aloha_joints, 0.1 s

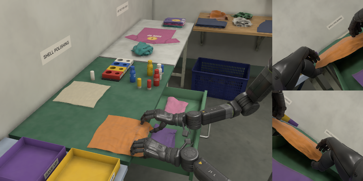R joints 21 12 -44 86 -57 -36 79, 585 -48 774, 72 7 -69, 68 7 73, 50, tips 15 15 124, 21 79 125, 4 79 125, -13 80 122, -27 82 110. L joints 18 29 -42 97 -50 -34 84, 568 150 791, 73 -8 -68, -67 6 -74, 27, tips 15 -26 124, 21 -68 125, 4 -67 125, -13 -68 121, -28 -70 109. Torso joints 269. Base. Camera 321 924 1553, 27 -82 -50, -95 -31 -1
[0.320, 0.507, -0.732, 1.693, -0.880, -0.598, 1.467, 0.28, 0.015, -0.026, 0.124, 0.021, -0.068, 0.125, 0.004, -0.067, 0.125, -0.013, -0.068, 0.121, -0.028, -0.070, 0.109, 0.374, 0.211, -0.762, 1.501, -0.990, -0.633, 1.380, 0.52, 0.015, 0.015, 0.124, 0.021, 0.079, 0.125, 0.004, 0.079, 0.125, -0.013, 0.080, 0.122, -0.027, 0.082, 0.110, 0.269, 0.000, 0.000, 0.000]

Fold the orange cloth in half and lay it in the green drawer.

[0.323, 0.509, -0.734, 1.693, -0.870, -0.600, 1.462, 0.18, 0.015, -0.032, 0.124, 0.021, -0.064, 0.125, 0.004, -0.062, 0.125, -0.013, -0.063, 0.121, -0.028, -0.065, 0.109, 0.374, 0.214, -0.757, 1.497, -0.995, -0.625, 1.391, 0.39, 0.015, 0.023, 0.125, 0.021, 0.071, 0.126, 0.004, 0.070, 0.125, -0.013, 0.071, 0.122, -0.027, 0.075, 0.110, 0.269, 0.000, 0.000, 0.000]
